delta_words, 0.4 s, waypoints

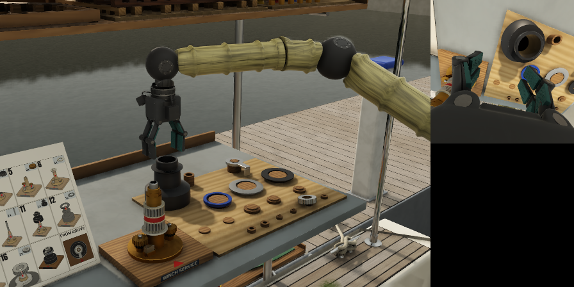R -132 484 1276, -1 100 0, 75 1 66, 82. Camera 684, 0 34 94, 100 -1 0

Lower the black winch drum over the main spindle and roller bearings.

R right 1 down 20 away 71 tipaway 0
